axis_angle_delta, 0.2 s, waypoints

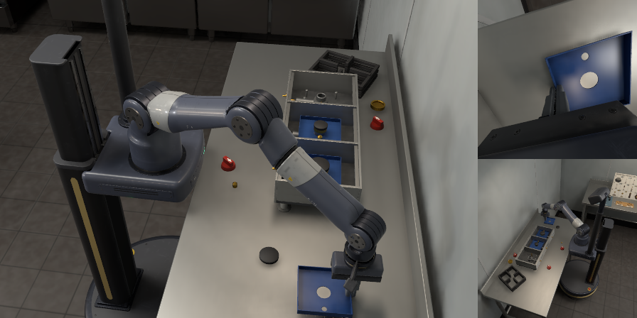R 615 -312 17, 0 0 -100, -100 -6 0, 1. Base. Camera 461 -1056 1095, -11 73 -67, 99 15 0

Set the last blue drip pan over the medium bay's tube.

position: 0.0 0.9 2.8; gripper: 0.0
